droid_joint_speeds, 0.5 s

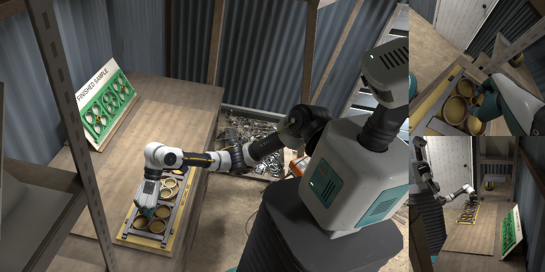R joints 15 25 100 59 -89 -49, 466 -262 64, 2 4 -100, 50 87 4, 12, tips 16 28 124, 15 66 126, 7 45 63, -10 43 57, -22 42 51. Torso joints 442. Base. Camera 550 323 959, -29 -69 -66, -94 32 9

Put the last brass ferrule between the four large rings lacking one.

[0.00, 0.03, 0.09, 0.03, -0.04, 0.08, 0.79, 0.000, -0.007, 0.001, 0.000, 0.000, 0.000, 0.000, 0.000, 0.000, 0.000, 0.000, 0.000, 0.000, 0.000, 0.000, 0.000, 0.000, 0.000, 0.000]
